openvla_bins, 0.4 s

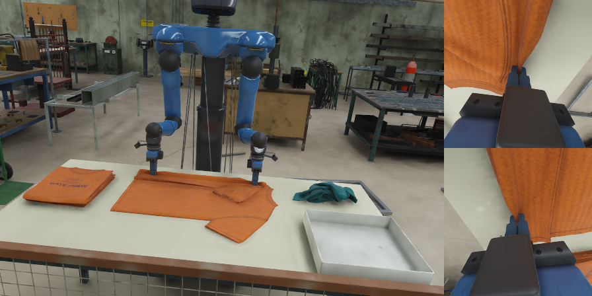R -349 124 1670, -7 95 30, -7 29 -95, 6. L 163 171 1634, -7 95 30, 7 -30 95, 6. Base. Camera 736, 6 -94 -35

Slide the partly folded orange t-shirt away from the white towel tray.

121 116 159 129 128 127 13 122 116 159 129 128 128 10 128 128 128
